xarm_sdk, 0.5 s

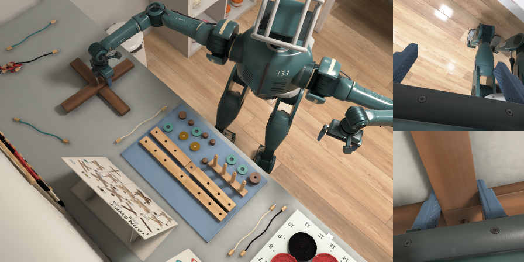R 277 -675 822, 1 -1 -100, 35 94 0, 50. L 247 344 1029, -1 -1 -100, 0 -100 1, 110. Base. Camera 1051 101 2370, -42 -17 -89, -42 91 3
right.set_servo_cartesian([277.0, -675.1, 822.4, -179.7, 1.0, 159.4])
right.set_gripper_position(384)
left.set_servo_cartesian([247.0, 344.4, 1028.7, 179.6, 0.5, 0.0])
left.set_gripper_position(850)
base.move(0.0, 0.0, 0.0)

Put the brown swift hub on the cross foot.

right.set_servo_cartesian([276.2, -673.9, 827.7, -179.6, 0.4, 159.4])
right.set_gripper_position(523)
left.set_servo_cartesian([248.2, 342.7, 1029.8, 179.8, 0.6, 0.0])
base.move(-0.1, -0.1, 0.0)
